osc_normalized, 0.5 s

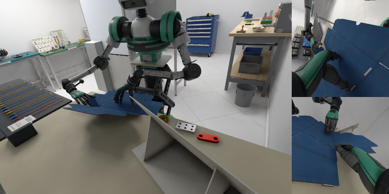R 488 -239 801, 7 41 -91, 15 90 42, 19, tips 69 88 86, 30 116 117, 6 127 122, -19 118 118, -43 100 102. L 388 18 825, 43 8 -90, 6 99 12, 96, tips 15 12 123, 21 -99 126, 4 -106 125, -12 -107 122, -28 -104 102. Base. Camera 1003 576 1333, -72 -47 -51, -49 87 -11

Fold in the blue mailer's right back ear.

[-0.287, 0.217, 0.231, -0.231, 0.049, -0.027, 0.65, 0.000, -0.001, 0.006, -0.005, -0.013, 0.004, 0.000, -0.031, 0.021, 0.000, -0.018, 0.008, 0.006, -0.012, 0.010, 0.000, 0.000, 0.000, 0.000, 0.000, 0.000, -1.00, 0.000, 0.000, 0.000, -0.001, 0.015, 0.001, 0.000, 0.000, 0.000, 0.000, 0.000, 0.000, 0.000, 0.000, 0.000, 0.000, 0.000, 0.000]
